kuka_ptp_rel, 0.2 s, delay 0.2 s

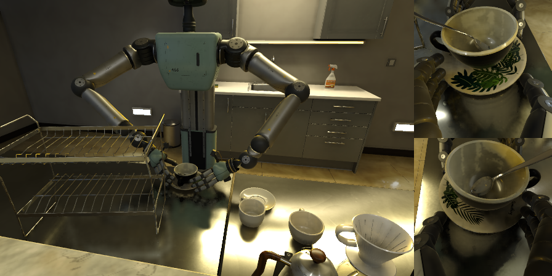R joints 62 43 -117 107 1 -5 132, 413 13 906, 18 78 -60, 98 -11 15, 111, tips 0 -65 145, 23 64 147, 0 64 147, -23 64 147. L joints 48 57 -94 94 -21 30 111, 424 125 905, 2 -87 -49, -98 7 -16, 111, tips 0 66 145, 23 -63 147, 0 -63 146, -23 -64 147. Torso joints 890. Camera 1247 318 1477, -90 -17 -41, -19 98 0

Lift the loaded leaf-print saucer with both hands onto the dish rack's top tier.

R: PTP_REL {A1 -0.12, A2 -0.59, A3 0.29, A4 -0.30, A5 -0.17, A6 -0.27, A7 0.24}
R: GRIP(111.4)
L: PTP_REL {A1 -0.06, A2 -0.32, A3 0.15, A4 0.20, A5 -0.01, A6 -0.49, A7 0.21}
L: GRIP(111.4)
